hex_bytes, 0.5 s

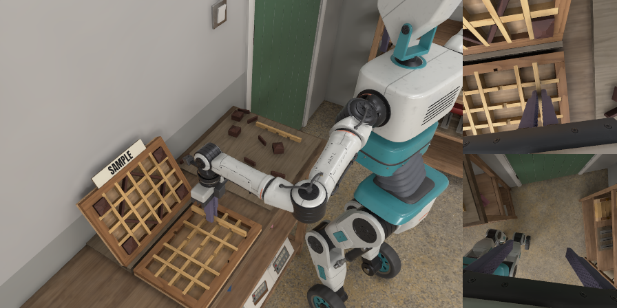R 632 753 1442, 0 100 0, 78 0 63, 128. L -64 1015 801, 0 100 0, 53 0 85, 9. Base. Camera 1070, 0 68 73, 100 0 0

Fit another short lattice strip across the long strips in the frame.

8008008008008008000007FC80A850800800800FFF800800800
